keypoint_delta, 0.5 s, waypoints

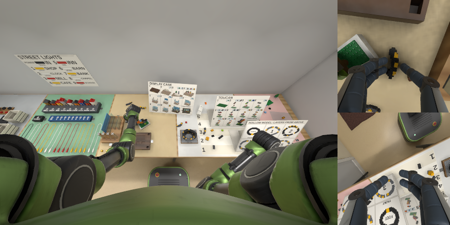R 499 722 122, 0 100 0, -93 0 38, 24, tips 0 -21 146, 12 20 147, -12 20 147. L -323 936 444, 2 100 -1, -100 2 -2, 27, tips 0 22 146, 12 -21 146, -12 -21 147. Base. Head 0 59. Camera 960, 0 86 51, 100 0 0

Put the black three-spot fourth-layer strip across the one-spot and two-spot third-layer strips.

R500500500504500498496500501i500500501m500500500 L500508500505499500496499500t500498500i500502500m500502500 B500500500
